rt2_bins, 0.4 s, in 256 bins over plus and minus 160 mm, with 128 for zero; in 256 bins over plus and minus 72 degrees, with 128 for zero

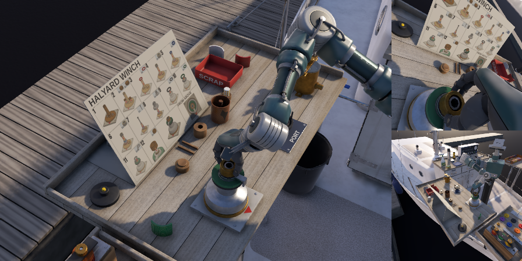R 533 -76 162, -1 2 -100, 63 -78 -2, 40, tips 15 16 125, 24 72 125, 6 71 125, -10 42 56, -22 42 51. Base. Camera 584 729 1094, 3 -70 -71, -100 -6 1

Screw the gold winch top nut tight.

0 127 128 128 127 128 68 189 128 128 128 128 128 128 128 128 128 128 128 128 128 128 128 128 128 128
